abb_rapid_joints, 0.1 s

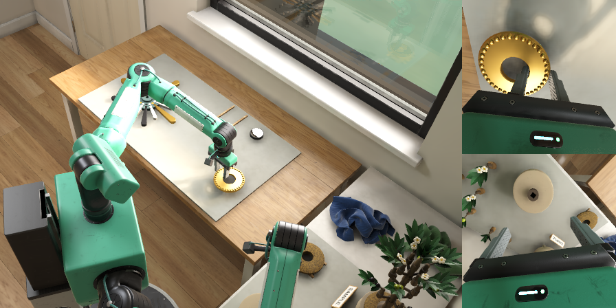R joints 118 57 -88 112 -66 107 -108, 478 -282 1110, 1 1 -100, 22 98 1, 110. L joints 98 62 -109 115 88 -78 79, 518 323 829, 1 0 -100, -46 89 0, 37. Torso joints 531. Base. Camera 101 -810 2317, 24 61 -75, 95 -30 6
T_ROB_R: MoveAbsJ [118.3,57.0,-88.1,112.2,-65.7,106.7,-108.0], vmax, fine, tool0;
T_ROB_R: g_MoveTo 110.0;
T_ROB_L: MoveAbsJ [98.5,62.3,-108.6,114.5,88.4,-77.8,79.3], vmax, fine, tool0;
T_ROB_L: g_MoveTo 37.0;
Set_torso [530.7];
Set_base [0.0,0.0,0.0];

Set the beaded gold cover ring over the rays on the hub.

T_ROB_R: MoveAbsJ [118.1,57.1,-88.2,112.5,-66.0,106.4,-108.0], vmax, fine, tool0;
T_ROB_L: MoveAbsJ [99.9,69.6,-107.4,116.3,89.1,-80.7,73.7], vmax, fine, tool0;
T_ROB_L: g_MoveTo 23.5;
Set_torso [534.0];
Set_base [0.1,0.2,0.0];
